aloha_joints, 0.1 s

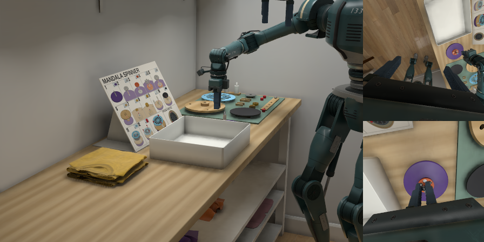R joints 52 48 -60 86 -115 88 84, 497 -305 98, 1 -1 -100, -79 -62 0, 12. L joints 128 9 -110 62 -51 97 -132, 507 51 478, 0 0 -100, 0 -100 0, 110. Torso joints 445. Base. Camera 1766 1499 668, -50 -82 -28, -86 52 0
[2.234, 0.165, -1.924, 1.081, -0.896, 1.699, -2.300, 1.00, 0.916, 0.832, -1.054, 1.495, -2.001, 1.539, 1.464, 0.10, 0.445, 0.000, 0.000, 0.000]

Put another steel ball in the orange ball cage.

[2.234, 0.165, -1.924, 1.081, -0.896, 1.699, -2.301, 1.00, 0.903, 0.829, -1.059, 1.499, -2.009, 1.527, 1.473, 0.00, 0.445, 0.000, 0.000, 0.000]
